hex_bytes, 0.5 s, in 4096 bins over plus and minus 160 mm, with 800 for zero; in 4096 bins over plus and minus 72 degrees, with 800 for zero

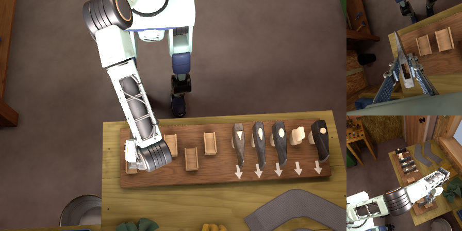R -128 1079 290, -29 90 31, 96 29 5, 25. Base. Camera 1262, 0 94 35, 100 0 0

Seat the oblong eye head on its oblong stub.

922C1E51D8957685C4FF5800800800
